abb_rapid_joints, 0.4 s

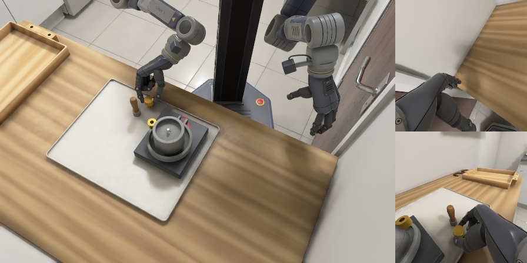R joints 94 37 -130 120 -25 -100 147, 392 -311 37, 64 -6 -77, -9 -100 0, 12, tips 15 28 125, 16 65 126, 6 44 72, -10 40 64, -21 39 57. L joints -39 37 31 100 -33 -108 28, 488 121 113, -16 -18 -97, -82 -52 23, 96, tips 15 11 123, 21 -104 125, 4 -104 126, -13 -105 122, -28 -103 103. Torso joints 642. Base. Camera 965 -160 834, -50 0 -87, -1 100 1
T_ROB_R: MoveAbsJ [93.9,37.0,-130.3,120.0,-25.1,-99.7,147.2], vmax, fine, tool0;
T_ROB_R: g_MoveTo 12.0;
T_ROB_R: Set_thumb [15.2,27.5,124.6];
T_ROB_R: Set_index [15.8,65.4,125.6];
T_ROB_R: Set_middle [6.4,43.6,71.6];
T_ROB_R: Set_ring [-10.0,40.2,63.7];
T_ROB_R: Set_little [-21.0,39.3,57.4];
T_ROB_L: MoveAbsJ [-39.4,36.6,30.6,100.5,-33.1,-107.9,27.5], vmax, fine, tool0;
T_ROB_L: g_MoveTo 96.0;
T_ROB_L: Set_thumb [15.1,10.6,123.2];
T_ROB_L: Set_index [21.3,-103.9,124.8];
T_ROB_L: Set_middle [4.1,-104.0,125.7];
T_ROB_L: Set_ring [-12.7,-104.6,122.0];
T_ROB_L: Set_little [-28.2,-103.1,102.9];
Set_torso [642.0];
Set_base [0.0,0.0,0.0];

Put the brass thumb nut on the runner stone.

T_ROB_R: MoveAbsJ [89.5,38.0,-118.6,128.5,-19.9,-101.3,134.0], vmax, fine, tool0;
T_ROB_R: g_MoveTo 0.0;
T_ROB_R: Set_thumb [17.4,55.3,114.7];
T_ROB_R: Set_index [19.4,38.6,115.8];
T_ROB_R: Set_middle [6.4,43.7,66.6];
T_ROB_R: Set_ring [-9.9,40.1,58.9];
T_ROB_R: Set_little [-20.7,39.4,53.9];
T_ROB_L: Set_thumb [15.0,10.0,124.1];
T_ROB_L: Set_index [21.3,-103.8,125.2];
T_ROB_L: Set_middle [4.1,-103.8,125.7];
T_ROB_L: Set_ring [-12.7,-104.4,122.0];
T_ROB_L: Set_little [-28.2,-103.4,103.2];
Set_base [0.1,0.0,0.0];
